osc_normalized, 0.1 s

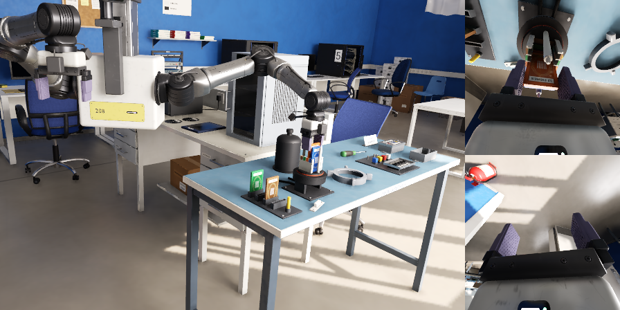R 590 31 418, 0 0 -100, 0 100 0, 94. L 103 754 187, 0 0 -100, -64 76 0, 57. Base. Camera 1516 450 575, -95 0 -30, -2 100 5

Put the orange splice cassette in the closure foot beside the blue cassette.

[0.000, 0.000, 0.000, 0.000, 0.000, 0.000, -1.00, 0.001, -0.001, -0.017, 0.000, 0.000, 0.000, -0.02, 0.000, 0.000, 0.000]
